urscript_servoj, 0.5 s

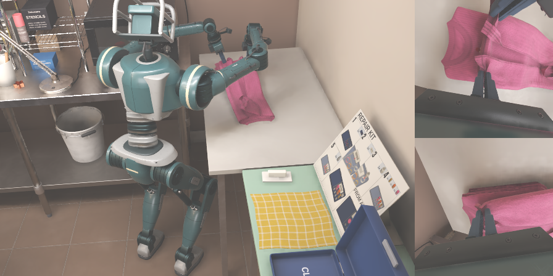R joints 94 25 -93 57 98 -67 81, 667 -150 919, 30 27 -92, -71 -58 -40, 7. L joints 91 7 -86 62 88 -76 5, 585 -44 920, 19 -25 -95, -78 -62 1, 4. Torso joints 311. Base. Camera -1215 -1012 1973, 68 41 -61, 49 -87 -5
servoj([1.6372, 0.4437, -1.6250, 0.9902, 1.7154, -1.1763, 1.4130]) # right
rq_move(239) # right
servoj([1.5908, 0.1143, -1.4943, 1.0886, 1.5339, -1.3261, 0.0799]) # left
rq_move(245) # left
set_torso([0.311])
set_base([0.000, 0.000, 0.0000])

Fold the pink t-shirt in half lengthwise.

servoj([1.5852, 0.3756, -1.6007, 0.9009, 1.6820, -1.0615, 1.3886]) # right
rq_move(240) # right
servoj([1.5600, 0.1149, -1.4824, 0.9769, 1.5328, -1.3045, -0.0378]) # left
rq_move(255) # left
set_base([0.000, 0.000, -0.0001])
